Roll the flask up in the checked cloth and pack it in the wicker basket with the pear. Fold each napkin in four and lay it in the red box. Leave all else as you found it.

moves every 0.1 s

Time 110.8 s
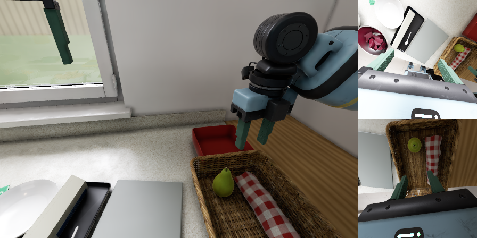C529 R549560316500600500598500520049e614540294 L447515318500600500598500521110e411496261 E488530

E677482
E673483
E664484
E651485
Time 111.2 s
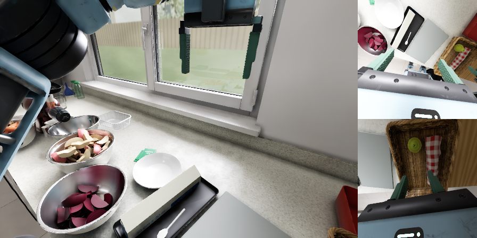C525 R597562255500600500584500446049e629542194 L525517327500600500585500447110e459498311 E532526

E634487
E614489
E591491
E565493
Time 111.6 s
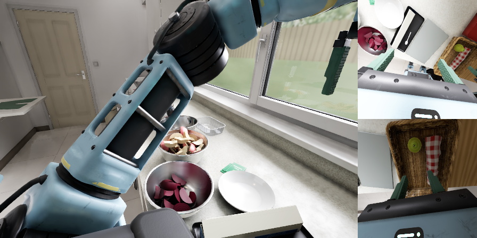C522 R599563205500600500549500413049e599543136 L570518302500600500550500413110e504499320 E560523

E538496
hold
hold
hold
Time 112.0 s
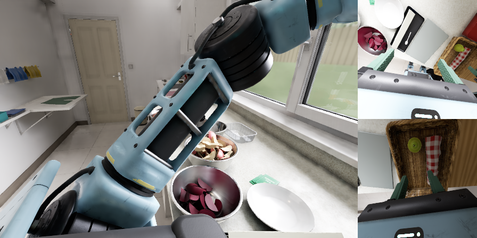C521 R594564187500600500533500406049e582544120 L582519288500600500534500406110e520500317 E570522

hold
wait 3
B500501502
B500504506
B499508511
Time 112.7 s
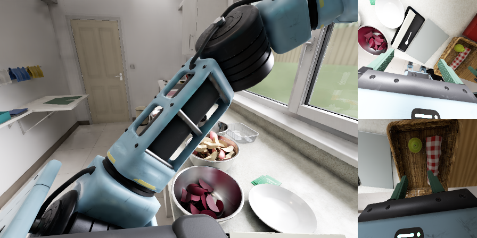C521 R594564187500600500533500405049e581544121 L583519288500600500534500406110e520500318 E570522

B498511516
B498513521
B498516525
B498519529
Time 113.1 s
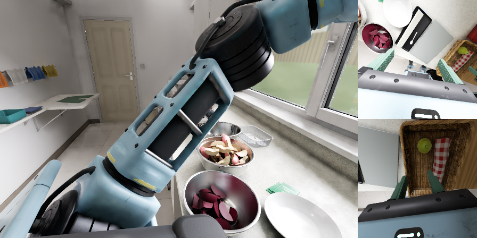C521 R594564187500600500533500405049e581544120 L583519288500600500534500406110e521500317 E570522

B497522534
B497524538
B496527541
B496529544
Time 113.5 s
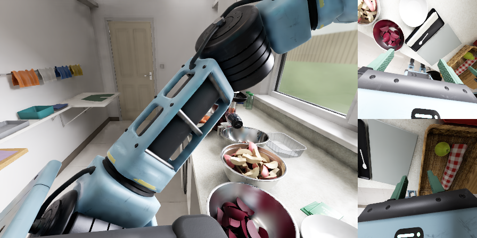C521 R594564187500600500533500405049e582544123 L583519288500600500534500406110e518500319 E570522

B496531548
B495532550
B494534553
B494535555
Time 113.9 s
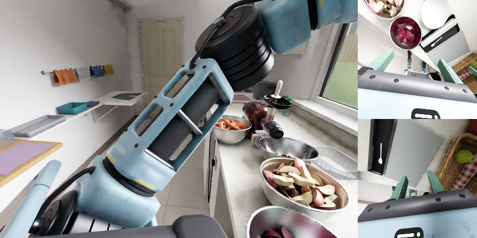C521 R594564187500600500533500405049e581544120 L583519288500600500534500406110e520500317 E570522

B495536556
B495537558
B494538559
B494539560
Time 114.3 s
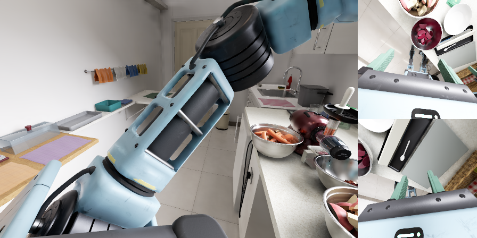C521 R594564187500600500533500405049e581544120 L583519288500600500534500406110e520500317 E570522

B494539560
B494538560
B494538559
B494538558
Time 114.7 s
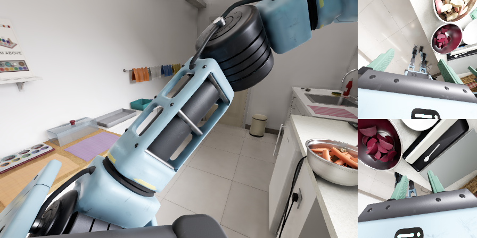C521 R594564187500600500533500405049e581544120 L583519288500600500534500406110e520500317 E570522

B494536556
B494535555
B495534553
B495533550
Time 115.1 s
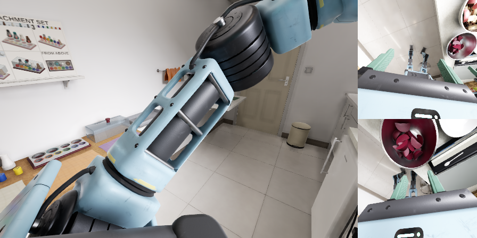C521 R594564187500600500533500405049e581544120 L583519288500600500534500406110e521500317 E570522

B495531547
B496529545
B497526542
B497524538
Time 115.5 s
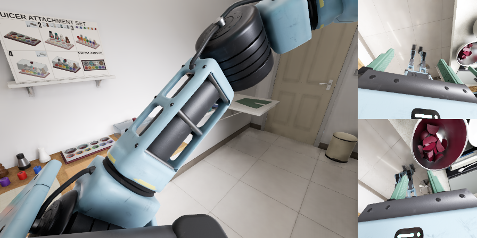C521 R594563187500600500533500405049e582544122 L583519288500600499534499406110e519500319 E570522

B497522533
B497519529
B498516525
B498513521
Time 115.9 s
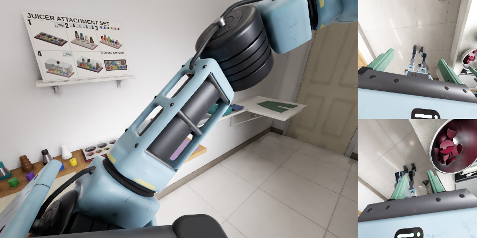C521 R594563187500600500533500405049e581544119 L583519288500600499534499406110e521500317 E570522

B499510516
B499508512
B500505507
hold
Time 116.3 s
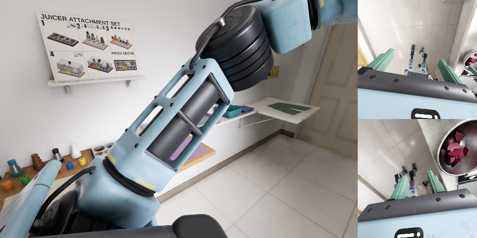C521 R594563187500600500533500405049e581544119 L583519288500600500534500406110e521500317 E570522

hold
hold
hold
hold
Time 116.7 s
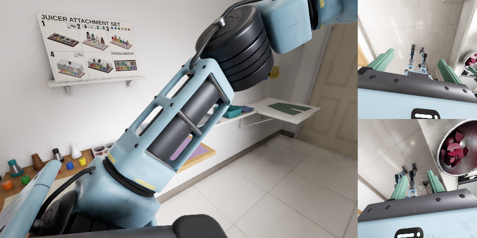C521 R594564187500600500533500405049e581544120 L583519288500600500534500406110e520500317 E570522

hold
hold
hold
E496502
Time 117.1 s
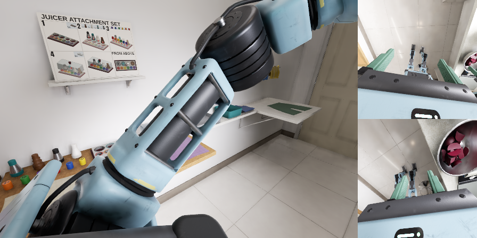C521 R594564187500600500533500405049e581544120 L583519288500600500534500406110e521500317 E570522

E480509
E452520
E419534
E389548
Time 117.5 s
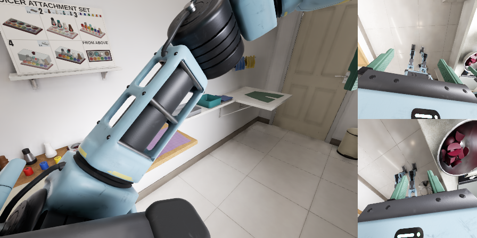C524 R597562199500600500544500410049e593543130 L575517298500600500545500410110e510499319 E563525

E366558
E354563
E353563
E364558
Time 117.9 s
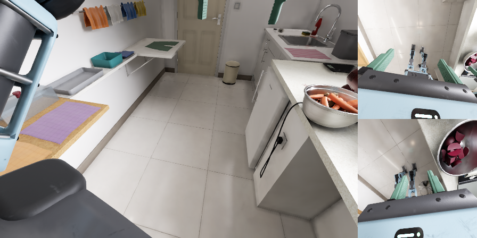C540 R593556267500600500589500455049e632536209 L515511331500600500590500456110e450492309 E526541

E386549
E417535
E452520
hold
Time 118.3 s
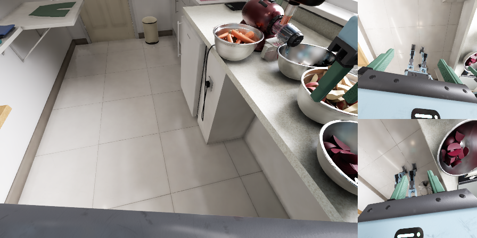C551 R569552304500600500600500495049e627532267 L471507331500600500600500496110e422488285 E502551

hold
hold
hold
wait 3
B500501503
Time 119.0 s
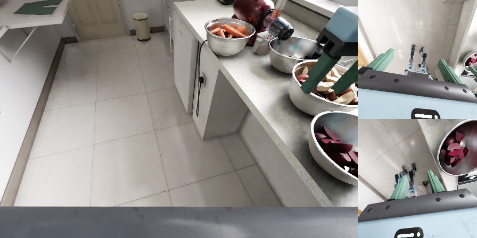C551 R567552306500600500600500498049e626532271 L469507331500600500600500499110e420488283 E500552

B501502509
B502503515
B503505521
B504507526
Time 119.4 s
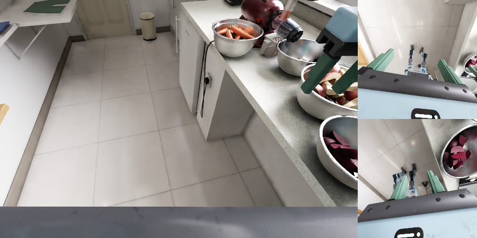C551 R567552306500600500600500498049e626532271 L469507331500600500600500499110e420488283 E500552

B505508532
B505509537
B506510542
B506511547
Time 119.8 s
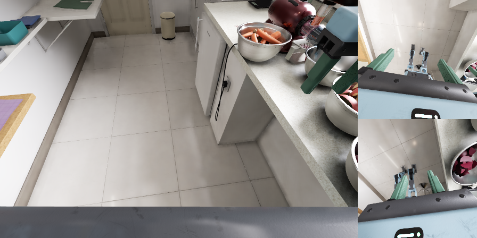C551 R567552306500600500600500498049e626532271 L469507331500600500600500499110e420488283 E500552

B507512552
B507513557
B508515561
B509516565
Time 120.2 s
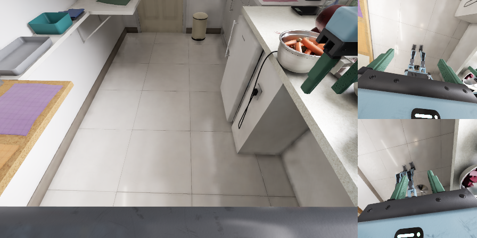C551 R567552306500600500600500498049e626532271 L469507331500600500600500499110e420488283 E500552

B509517568
B509517572
B509518574
B510519577
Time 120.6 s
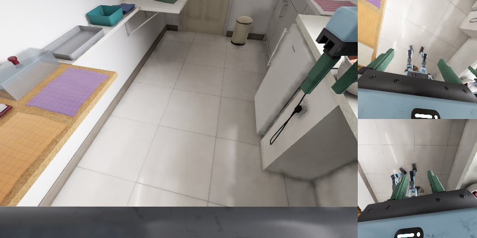C551 R567552306500600500600500498049e626532271 L469507331500600500600500499110e420488283 E500552

B510519579
B510519582
B510520583
B510520583
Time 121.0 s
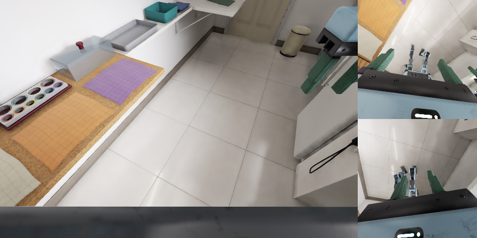C551 R567552306500600500600500498049e623532275 L469507331500600500600500499110e417488281 E500552

B511521584
B511521584
B511520584
B510520584
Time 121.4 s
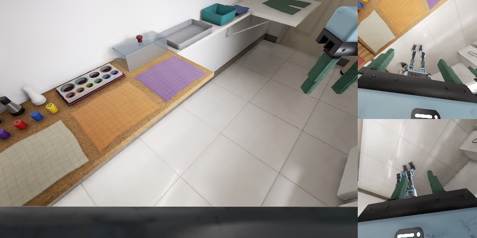C551 R567552306500600500600500498049e626532270 L469507331500600500600500499110e420488282 E500552

B510520582
B510520580
B510519579
B510518577
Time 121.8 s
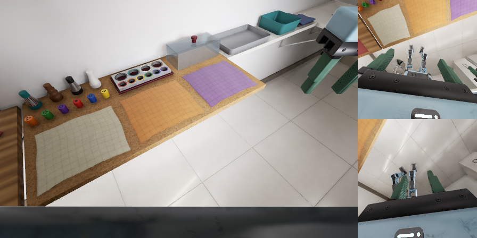C551 R567552306500600500600500498049e626532271 L469507331500600500600500499110e420488283 E500552

B510518574
B509517571
B508517568
B508516564
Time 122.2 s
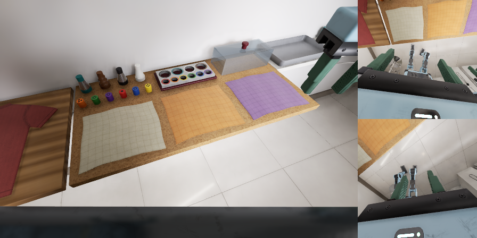C551 R567552306500600500600500498049e626532270 L469507331500600500600500499110e420488282 E500552

B508514560
B508513556
B507512551
B506511547
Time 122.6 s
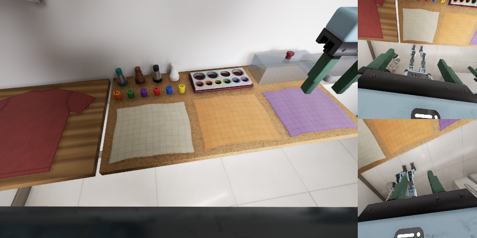C551 R567552306500600500600500498049e626532270 L469507331500600500600500499110e420488282 E500552

B505510542
B505509536
B505507530
B504506525
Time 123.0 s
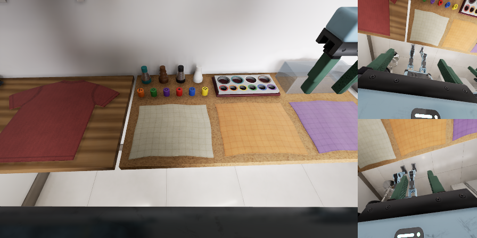C551 R567552306500600500600500498049e627532271 L469507331501600500600499499110e420488283 E500552

B503505520
B502503514
B501502508
hold
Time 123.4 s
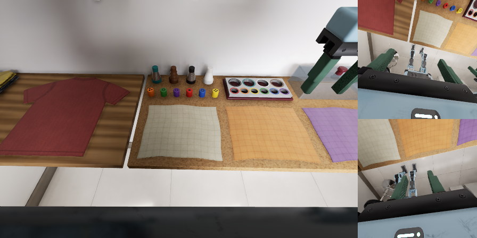C551 R567552306500600500600500498049e626532271 L469507331500600500600500499110e420488283 E500552

hold
R499501502500498500500 L500504501500502500500
R497503505500496500500e498495501 L500509502500504500495
R493507510500493500500e496493503 L500518505500507500500
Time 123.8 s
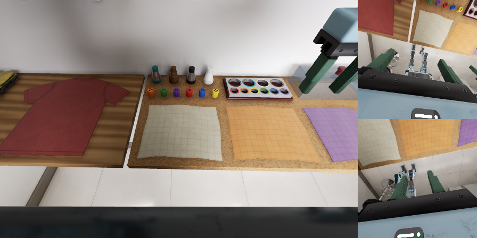C551 R567552307500600500600500501049e626531271 L469509331500600500600500496108e419489283 E500552

R491509514500491500500e494495506 L500525508500510500491
R489512517500488500500e492494508 L500532510500513500500
R488514519500486500500e490492509 L500535510500515500495
R488515520500485500500e490493509 L500537510500516500500
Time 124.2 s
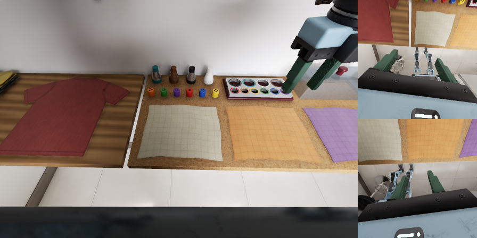C551 R563556313500600500599500515049e623528274 L469520334500600500598500480094e415495287 E500552

R487516520501485500497e490497510 L501536511500516500495
R488517519500485500500e489502512 L501537511500515500500
R488518519500485500500 L501537511500515500494
R488518519500486500500 L501536511500515500500
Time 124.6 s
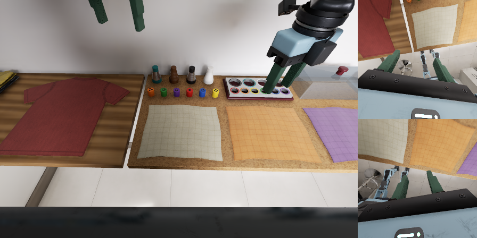C551 R557564323500600500591500540046e617528279 L469538339500600500589500455083e412503291 E500552

R488519519500486500500 L501537511500515500495
R488520519501485501500 L501537512501515500500e498517508
R488520519501485501500 L501537512501515500495e499515507
R489520519500486500500 L501537511500515500500
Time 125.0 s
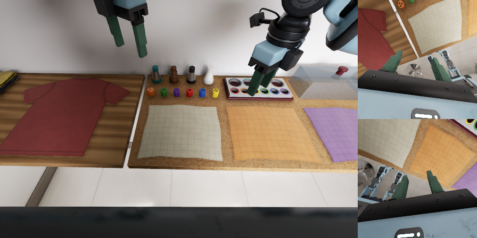C551 R552573331500600500580500560046e612533285 L470555345500600500576500435073e411512295 E500552

R489521518500486500497 L501537511500515500495
R489522518500485500497 L501537512500515500500
R489522518501485500500 L501536512500515500495
R489523518501486500500 L501537512500514500500e504518506
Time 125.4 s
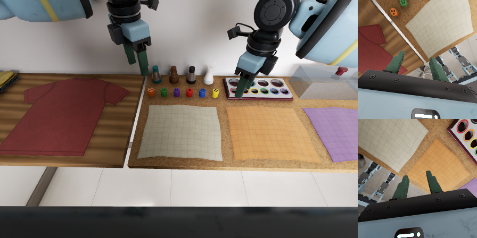C551 R548582339500600499567500574043e605537290 L470569349500600500561500421063e412521299 E500552

R489523518500486500500 L501537512501514500495e505517506
R489525518500485500500 L501537512501515500500e505519506
R489527517500485500500 L501538512500515500495e507521506
R490527517501485500500 L502537512500514500500e509521506
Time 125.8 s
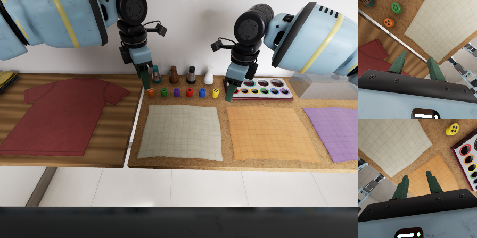C551 R542594348500600499546501589043e598543295 L471588355500600500539500408053e415530302 E500552

R490526517501486500497 L502535512501514500495e509520505
R490530517500486500500 L501537512500515500500e511522505
R490529517500485500500 L502536513500515500495e513521504
R490530516500485500500 L502537513500514500500e514521503
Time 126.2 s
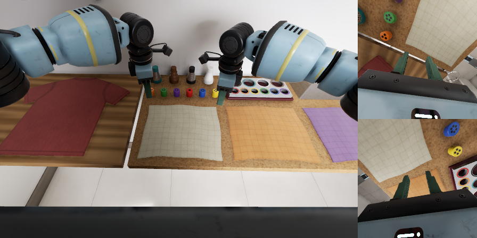C551 R538607355500600499525500597040e589548298 L472604360500600499518499402043e420539304 E500552

R491529516501487500500 L502535512501513500497
R492525513501489500500 L501529510501511500500
R494520510500491500500 L501523508500509500500
R496513507500493501500 L501516506500506500500
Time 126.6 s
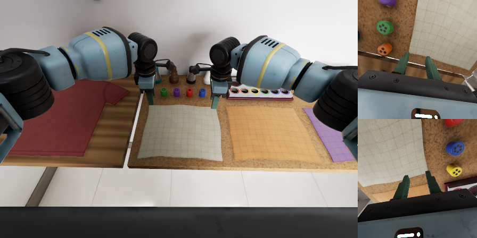C551 R535617361500600500509500600040e580554300 L472616364500600500502500400040e427547305 E500552

R498508504500496500500 L501510503501504500500
R499503502
R499501500501500500500
R500500500
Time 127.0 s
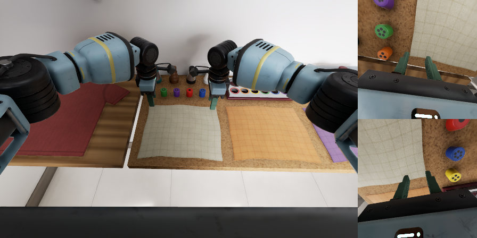C551 R534620362500600500504500600040e579555301 L473620365500600500496500400040e428549305 E500552

hold
L500500501
hold
hold
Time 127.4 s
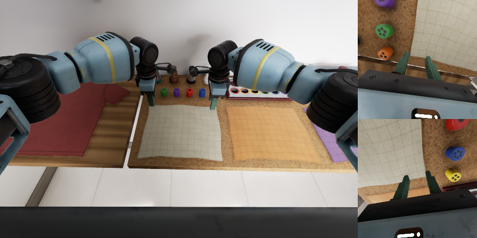C551 R534620362500600500504500600040e579555300 L473620366500600500497500400040e428549305 E500552

R499499500
hold
hold
hold
R500504501 L500503500
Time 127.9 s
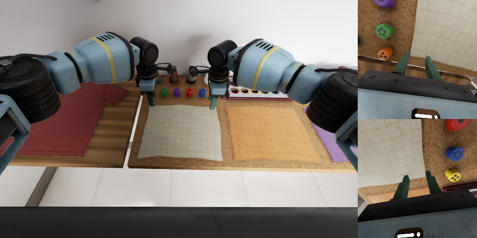C551 R534620362500600500504500600040e579555301 L473620366500600500497500400040e428549305 E500552

R501508502 L500507500
R501512502 L501512501
R501514502 L501515501
R501515502 L501515501
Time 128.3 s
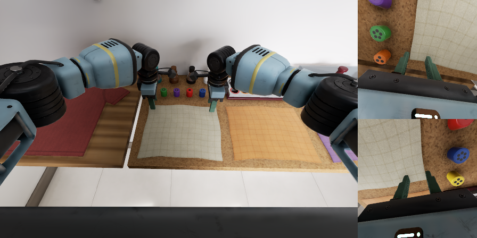C551 R534626363500600500504500600040e577558300 L473626366500600500496500400040e429552304 E500552

R502514502 L500514501
R501513502 L501512501
R501510502e495502500 L501510501
R500506501e497499500 L500507500
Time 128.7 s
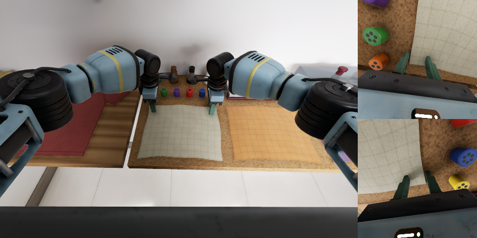C551 R535631364500600500504500600040e575560300 L473631366500600500496500400040e432556304 E500552

R500503501 L499504500
R500503500
hold
hold
L500502500
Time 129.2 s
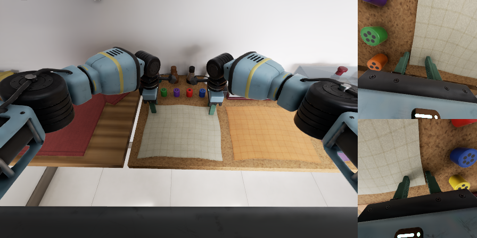C551 R535631365500600500504500600041e575560301 L473631366500600500497500400040e432556304 E500552

R500502500 L500503500
hold
L500501501
hold
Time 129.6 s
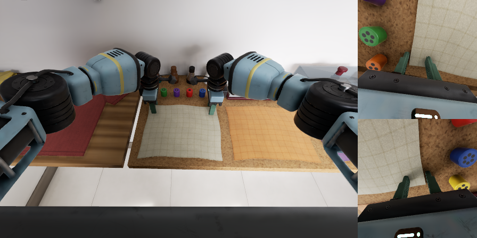C551 R535631365500600500504500600041e575560301 L473632367500600500497500400040e432557304 E500552

hold
L500501500
L500503500
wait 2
R500502499500500500493 L500502499500500500493
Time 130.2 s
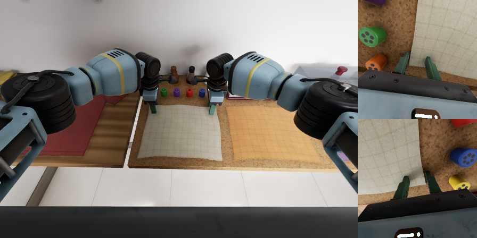C551 R535631365500600500504500600040e574560301 L473633367500600500497500400040e432557304 E500552

R500502497500500500488 L500502498500500500488
R501502497 L500502497
R500502497499500500494 L500502499500500500493
R500502496 L500502497
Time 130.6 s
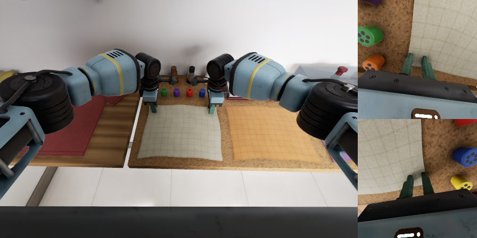C551 R535631363500600500504500600022e576561300 L473633365500600500496500400022e431557304 E500552

R500502497500500500494 L499502498500500500494
R500502496 L500502497
R501502496499500500485 L499502497500500500484
R501502494 L499502495
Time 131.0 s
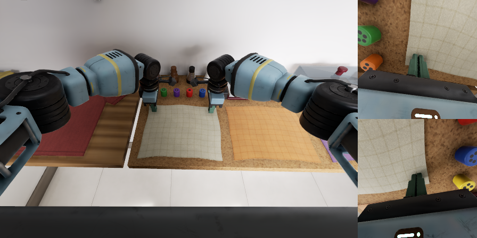C551 R535631362500600500504500600000e578561300 L473633364500600500496500400000e430557304 E500552

R500502494 L500502495e493496500
R500502495 L500502496e495496500
L500502496500500500500
L500502497
